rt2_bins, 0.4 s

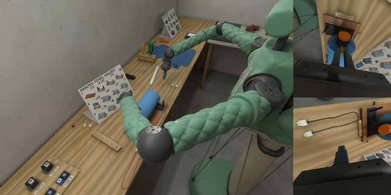R 712 -274 124, 0 42 -91, -1 91 42, 0. L 710 275 186, 0 -34 -94, 100 -1 0, 13. Base. Camera 272 1005 1098, 32 -67 -67, -90 -43 -1

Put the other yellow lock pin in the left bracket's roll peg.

0 128 128 128 128 128 128 255 128 129 116 128 128 128 254 128 128 128
